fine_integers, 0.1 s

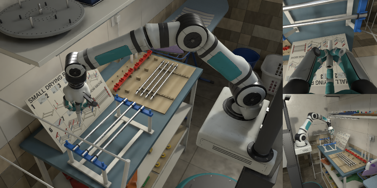R 652 334 1102, 20 -5 -98, 89 44 16, 12, tips 0 -14 146, 13 -4 146, 8 11 146, -8 12 147, -13 -5 146. Base. Camera -2 918 1921, 38 -64 -67, -86 -51 0
65156,33444,110155,15664,24886,955,1153,0,-1362,14630,1276,-418,14609,779,1123,14643,-775,1167,14684,-1268,-453,14632,0,0,0

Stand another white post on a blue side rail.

64129,38720,110813,15171,25296,1059,0,0,537,13431,-730,372,13207,-427,-872,13141,537,-1219,12883,831,259,13224,-17,20,-5
